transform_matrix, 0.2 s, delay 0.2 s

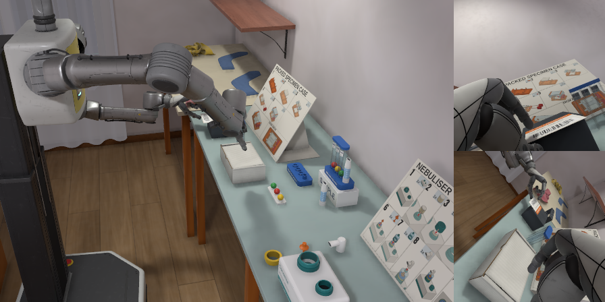R 660 -104 185, 33 2 -94, -9 100 0, 33, tips 13 17 134, 16 85 135, 7 47 80, -11 43 71. L 565 387 84, 72 -30 -63, -67 -4 -74, 13, tips 15 -30 134, 17 -71 135, 7 -47 80, -11 -44 72. Base. Camera 410 -1562 965, 12 87 -48, 99 -14 0
right matrix: -0.940 -0.087 0.331 0.660 -0.083 0.996 0.025 -0.104 -0.332 -0.004 -0.943 0.185; gripper: 0.033; thumb: 0.013 0.017 0.134; index: 0.016 0.085 0.135; middle: 0.007 0.047 0.080; ring: -0.011 0.043 0.071
left matrix: -0.197 -0.668 0.717 0.565 -0.953 -0.042 -0.300 0.387 0.231 -0.743 -0.629 0.084; gripper: 0.013; thumb: 0.015 -0.030 0.134; index: 0.017 -0.071 0.135; middle: 0.007 -0.047 0.080; ring: -0.011 -0.044 0.072
base: 0.000 0.000 0.000

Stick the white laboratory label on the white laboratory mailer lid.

right matrix: -0.940 -0.086 0.331 0.660 -0.083 0.996 0.026 -0.105 -0.332 -0.003 -0.943 0.186; gripper: 0.032; middle: 0.006 0.047 0.079
left matrix: -0.194 -0.670 0.716 0.570 -0.954 -0.042 -0.298 0.388 0.230 -0.741 -0.631 0.083; thumb: 0.015 -0.029 0.135; index: 0.016 -0.071 0.135; ring: -0.011 -0.044 0.071
